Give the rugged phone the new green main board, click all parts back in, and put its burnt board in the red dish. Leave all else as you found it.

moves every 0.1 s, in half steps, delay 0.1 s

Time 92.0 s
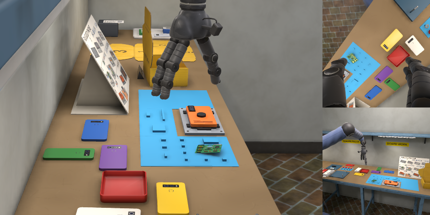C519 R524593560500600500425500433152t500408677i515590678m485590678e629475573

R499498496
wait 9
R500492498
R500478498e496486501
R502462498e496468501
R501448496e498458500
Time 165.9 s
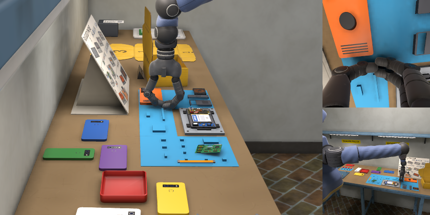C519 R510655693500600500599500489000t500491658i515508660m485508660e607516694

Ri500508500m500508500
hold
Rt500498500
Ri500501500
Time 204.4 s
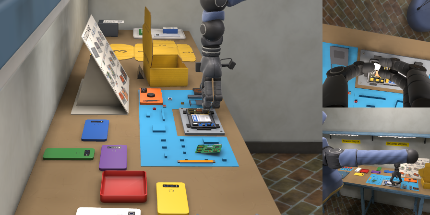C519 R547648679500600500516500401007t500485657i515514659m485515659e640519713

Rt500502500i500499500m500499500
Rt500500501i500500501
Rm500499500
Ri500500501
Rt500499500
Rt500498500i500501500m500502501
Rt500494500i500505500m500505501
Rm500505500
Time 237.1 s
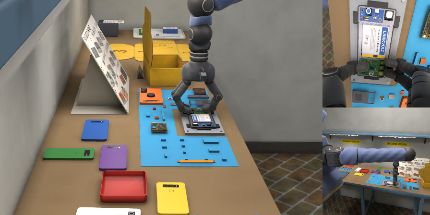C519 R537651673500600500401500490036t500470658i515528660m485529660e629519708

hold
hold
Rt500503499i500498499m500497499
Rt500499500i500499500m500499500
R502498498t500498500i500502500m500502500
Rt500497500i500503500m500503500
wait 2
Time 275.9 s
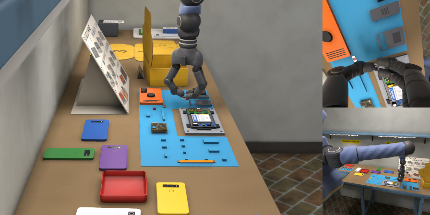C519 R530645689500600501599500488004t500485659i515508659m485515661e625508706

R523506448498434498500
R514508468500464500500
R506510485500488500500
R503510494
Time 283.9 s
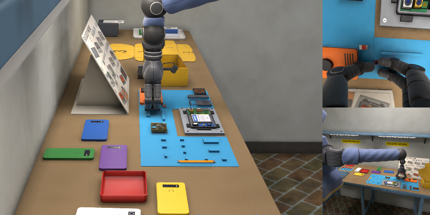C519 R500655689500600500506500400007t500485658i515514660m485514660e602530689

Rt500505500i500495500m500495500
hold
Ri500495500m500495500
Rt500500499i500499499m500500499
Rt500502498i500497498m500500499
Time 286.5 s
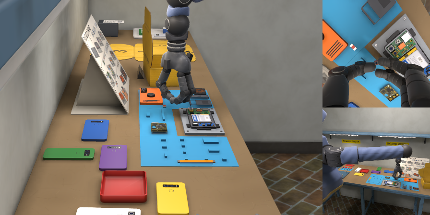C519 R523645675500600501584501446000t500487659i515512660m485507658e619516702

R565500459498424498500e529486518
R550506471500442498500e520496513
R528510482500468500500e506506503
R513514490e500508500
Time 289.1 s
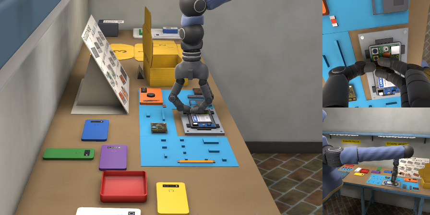C519 R533651670501600499599499488000t500487659i515513660m485507658e623516705

hold
hold
R502498498
hold
Ri500496498
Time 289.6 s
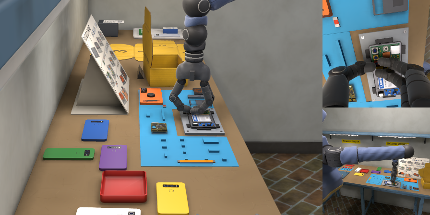C519 R533651669500600500599500488000t500487659i515512660m485507658e623516705

Rt500501499i500498499
Rt500499500i500501500m500501500
Rt500498500i500502500m500502500
Rt500497500i500504500m500503500
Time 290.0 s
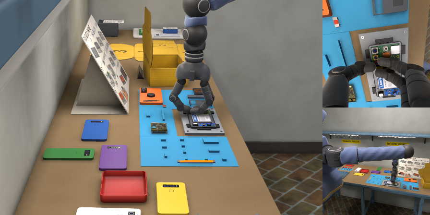C519 R533651669500600500599500488001t500487659i515512660m485508658e623516705

hold
Rm500502500
hold
Ri500503502
R502494498
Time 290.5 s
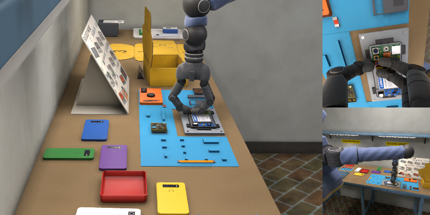C519 R533651669500600500599500488006t500484659i515514659m485511658e623516705

R502492498
R504488497i500503502
R504486497i500503502
R502486498i500504502
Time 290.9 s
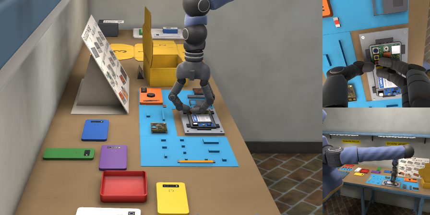C519 R533650669500600500599500488006t500484659i515515660m485511658e624515705

R502486498
Ri500503501
hold
Ri500501500
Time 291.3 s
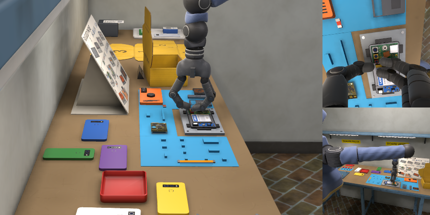C519 R533648669500600500599500488007t500484659i515517661m485511658e624515705

hold
hold
hold
R500496498i500499500
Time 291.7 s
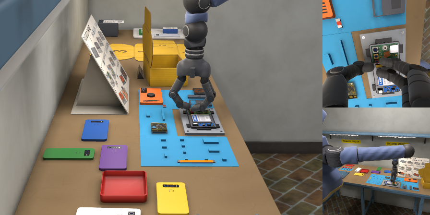C519 R533648669500600500599500488008t500484659i515517661m485511658e624515705

R499494496
Ri500498499m500502500
R499494494i500497499m500503501
R499494494
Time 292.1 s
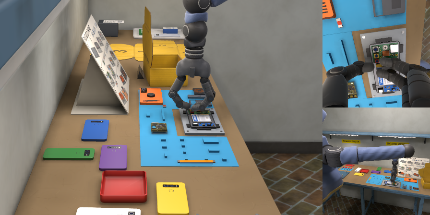C519 R533648669500600500599500488008t500484659i515516660m485512658e624515705

R499492494
R501492494m500501501
hold
R501496496
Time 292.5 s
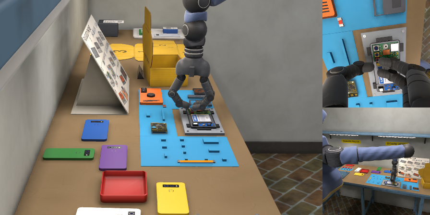C519 R532647668500600500599500488008t500484659i515514660m485514659e623515705

hold
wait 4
R502492498
R498486502
R488484512
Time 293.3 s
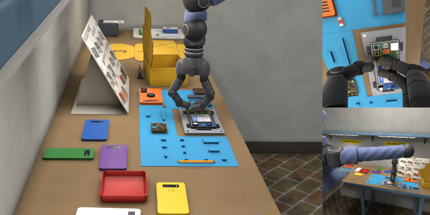C519 R532646668500600500599500488008t500484659i515514660m485514660e624514705

R477488525500498500500e487496492
R465494541500496500500e480496489
R455496551500496500500
R448496558500496500500
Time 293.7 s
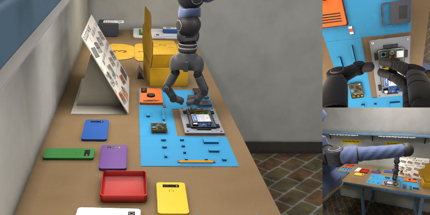C519 R525645677500600500599500490008t500484659i515514660m485514660e620513703

R444498562
R446500562502496502500
R453506555502496502500
R465516539
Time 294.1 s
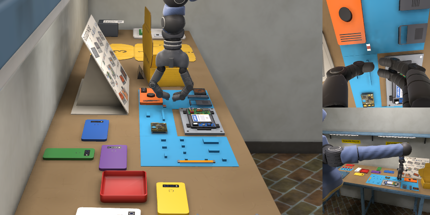C519 R514646690501600499600499493008t500484659i515514660m485514660e613515698

R477524525502498502500
R491524509
R498516500
R502510498
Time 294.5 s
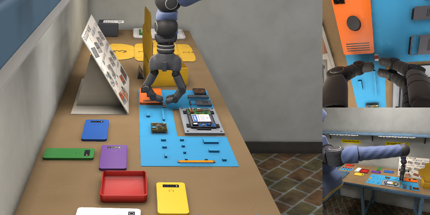C519 R510651694500600500600500494008t500484659i515514660m485514660e609518696

R502504498
hold
hold
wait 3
R504506497
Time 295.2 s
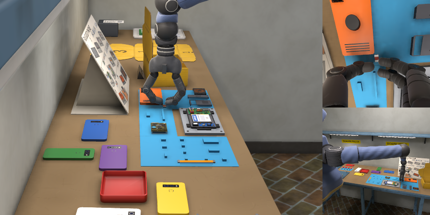C519 R510652694500600500600500493008t500484659i515514660m485514660e609518696

R504514497
R504514497
R502504498
R502498498
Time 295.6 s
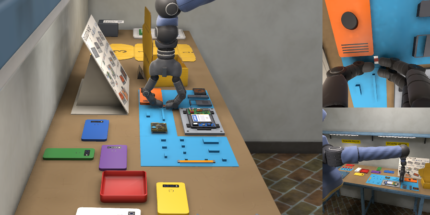C519 R510655694500600500600500493008t500484659i515514660m485514660e609520695

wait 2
Rt500505499i500495500m500495500
hold
Rt500505500i500495500
Rt500500499i500499500m500501500
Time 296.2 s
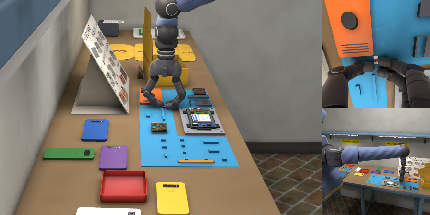C519 R510655694500600500600500493002t500486659i515513661m485510660e609520695

Rt500501498i500497498m500500499
Rt500503497i500496497m500499499
hold
R502492498
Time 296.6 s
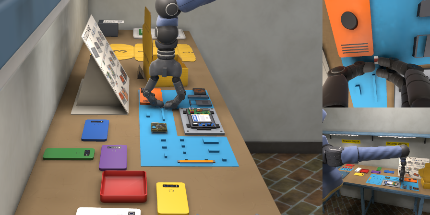C519 R510655694500600500600500493002t500486658i515512661m485510659e609520695

R502490498
R502486498m500499500
R502484498
R502482498
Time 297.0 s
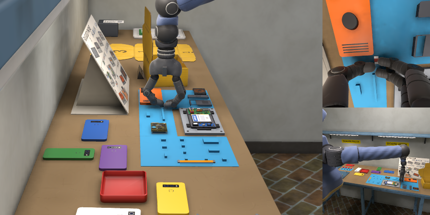C519 R510654694500600500600500493002t500487658i515513661m485509659e609519696

R502486498
hold
hold
hold
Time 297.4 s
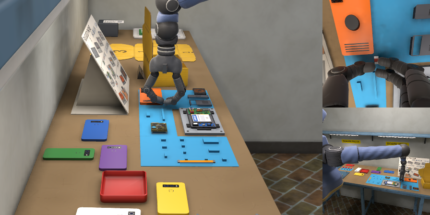C519 R510652694500600500600500493001t500487658i515513661m485508659e610519696

R504490497
R505480495500498500500
R512470488
R523464475
R541468458
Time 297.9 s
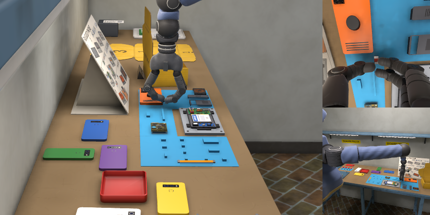C519 R512648692500600500600500494001t500487658i515513661m485508659e613516698

R557478444
R567490434
R573496427
R571498427
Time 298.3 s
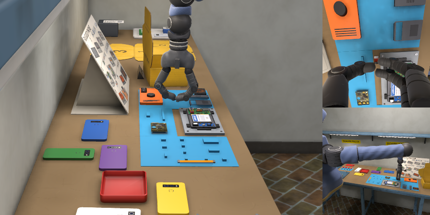C519 R524645680499600501600501494001t500487658i515513661m485508659e622514704

R567498432498498498500
R553502446
R541506458
R525510474
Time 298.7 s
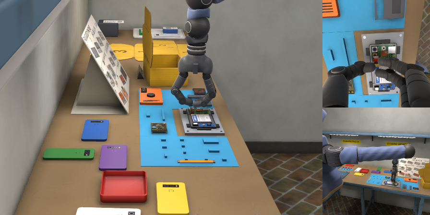C519 R536645668500600500600501495001t500487658i515513661m485508659e627515707

R514512488
R505510495
R502506498500498500500
Rt500503499i500495497
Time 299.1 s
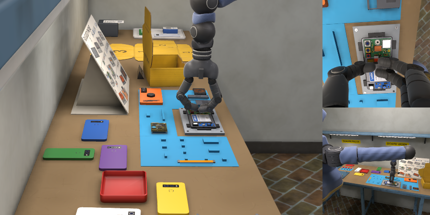C519 R539648665500600500600500495001t500487658i515513661m485508659e627517707

hold
hold
hold
hold
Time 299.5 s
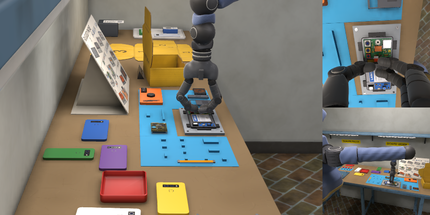C519 R539649665500600500600500496001t500487659i515513660m485508659e628517707

R502502498
R502506498
R500506498
R500502498
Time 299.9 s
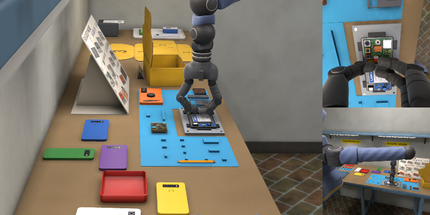C519 R539650665500600500600500496001t500487659i515513660m485508659e627517707

R502500498
R502500498
hold
hold
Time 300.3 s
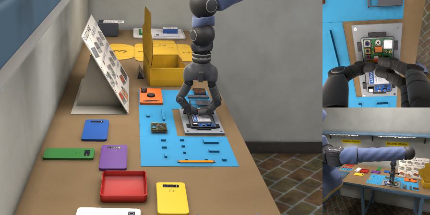C519 R538651665500600500600500496001t500487659i515513660m485508659e627518707

hold
R502498498t500502500i500497499
R502500498t500501500i500499500
R502498498t500498500i500502500m500502500
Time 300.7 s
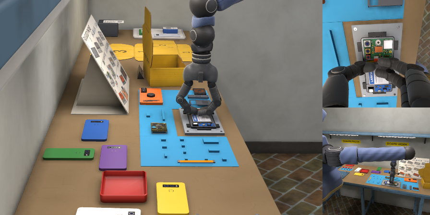C519 R538651665500600500600500496001t500487659i515513661m485508659e627518707

R502496498t500497500i500503500m500503500
R502490498t500496500i500504500m500504500
R502486498i500502500
R502486498t500499500m500503501
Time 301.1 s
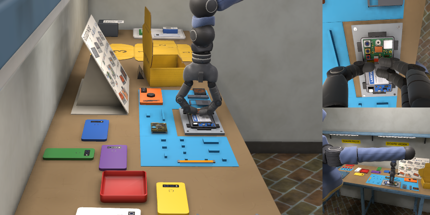C519 R538650665500600500600500496007t500484659i515516661m485511659e627517707

R502490498m500503501
Ri500499500
hold
hold
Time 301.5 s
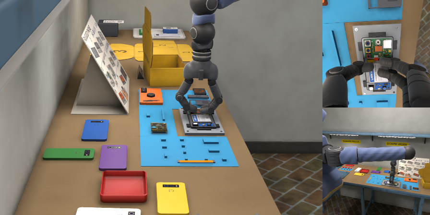C519 R538649665500600500600500496009t500483659i515515661m485514660e627517707

R514496512502500498500
R525496523501500494500
R521500519499500492500
R507504505499498494500
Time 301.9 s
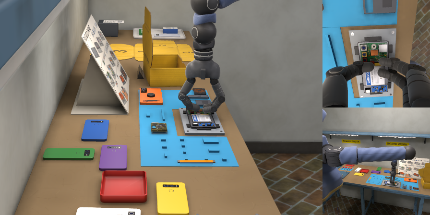C519 R542649669503600500600497496009t500483659i515515661m485514660e629517708

R500510498
R501514496502500498500
R504514497m500501500
R506514499
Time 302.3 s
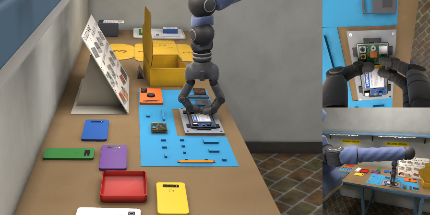C519 R541651669505600500600495496008t500484657i515515661m485514660e627518707

R506514499
Rt500498503
R508506499t500498504
R508498499t500497505
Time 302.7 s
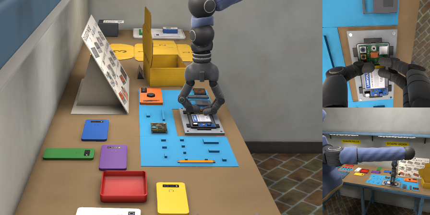C519 R541651669504600500600496496008t500485656i515515661m485515660e627518707

R506490499t500497505
R503484495
R490486483500506502500t500498503
R478490473501512506500t500500499
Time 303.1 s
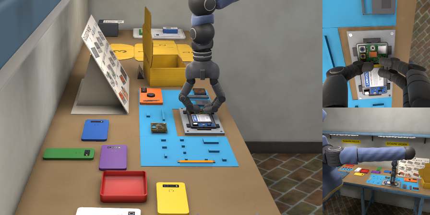C519 R541649668504600500600496495011t500482661i515515661m485515660e627517707

R483500478501510508500t500501498
R496506488501504506500
R504508497t500501499
R502504498
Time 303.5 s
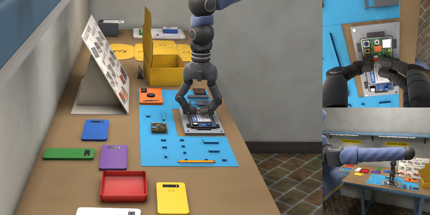C519 R538650665501600500600500490010t500483659i515515661m485515660e627519707

R502502498
hold
hold
Rt500504500i500495500m500496501
Rt500505500i500494500
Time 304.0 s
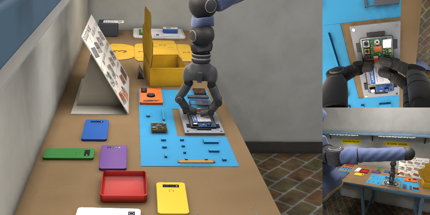C519 R538651665500600500600500491008t500484659i515514661m485515660e627519707

Rm500495500
Rt500499500i500499499m500495500
Rt500501499i500497498m500499499
Rt500503497i500495497m500498498
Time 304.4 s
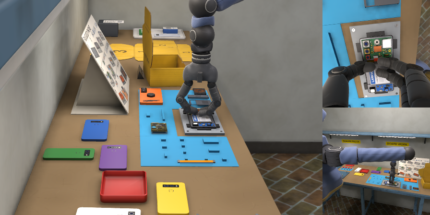C519 R538651665500600500600500491002t500486659i515512661m485509660e627519707

Rt500506496i500493496m500497497
Rt500507496i500492496m500496498
hold
R500496498
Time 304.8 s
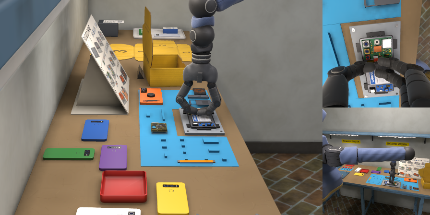C519 R538651665500600500600500491000t500487658i515512661m485506657e627519707

R502494498t500507496i500491496
R502492498m500499500
R502490498
hold
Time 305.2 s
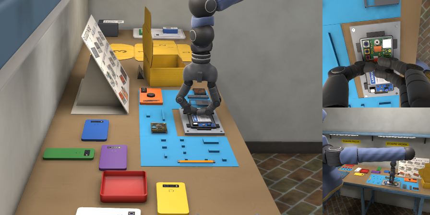C519 R538650665501600500600499491000t500487659i515512662m485505657e627519707

R502492498500500502500t500508496i500490495m500499500
hold
hold
R502498498t500506496i500492496m500499500
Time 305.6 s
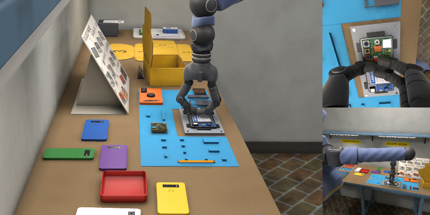C519 R538650665500600500600500491000t500487660i515512662m485504657e627519707

R502502498t500502498i500497498m500499500
R502502498t500499500i500501500m500501500
Rt500497500i500502500m500503500
Rt500496500i500504500m500505500
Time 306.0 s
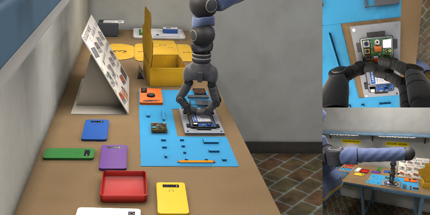C519 R538651665500600500600500491000t500487659i515513662m485505657e627519707

Rt500495500i500505500m500505500
R502492498t500495501
R501484496500502500500t500496501i500504500
R500472484500512500500t500499501i500501500m500503501
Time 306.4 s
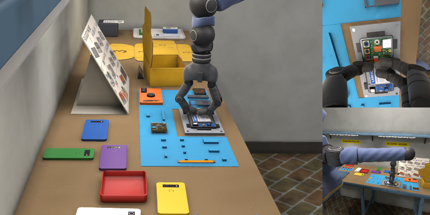C519 R538650665500600500600500490009t500482659i515518662m485509657e628519707

R499468466500522500500t500502500i500498499m500504502
R497474438500534500500t500502499m500504502
R498486417500542498500t500502499i500497499
R494492402500546498500i500498499m500502501
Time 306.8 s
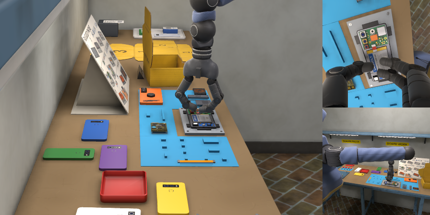C519 R538645654500600500595500468009t500483659i515516661m485513659e624519705

R493496396500546500500e447510467
R495498396500546500500
R497498393500548500500
R495498396500548500500
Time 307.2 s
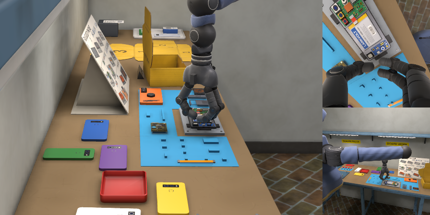C519 R536645632500600500578500437009t500484659i515515661m485514660e612522698

R493496396500546500500e439502452
R495498394500546498500e434482447
R495498392500546500500e435492442
R497498395500546500500e444514447
